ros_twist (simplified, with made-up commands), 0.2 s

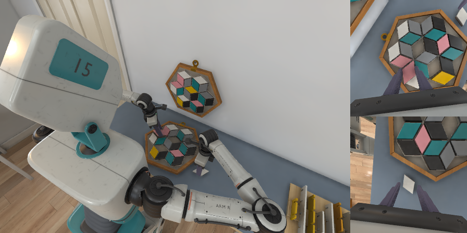R 335 -308 47, 0 0 -100, 100 -6 0, 58. L 439 -3 60, 14 -20 -97, -83 -56 0, 43. Base. Camera -75 -358 834, 62 31 -72, 45 -89 0

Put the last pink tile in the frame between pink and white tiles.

right_twist: {linear: {x: -0.004, y: 0.003, z: -0.065}, angular: {x: 0.00, y: 0.00, z: 0.00}}
right_gripper: {position: 0.058}
left_twist: {linear: {x: -0.004, y: 0.001, z: -0.032}, angular: {x: 0.00, y: 0.00, z: 0.00}}
left_gripper: {position: 0.033}
cmd_vel: {linear: {x: 0.000, y: 0.000}, angular: {z: 0.00}}
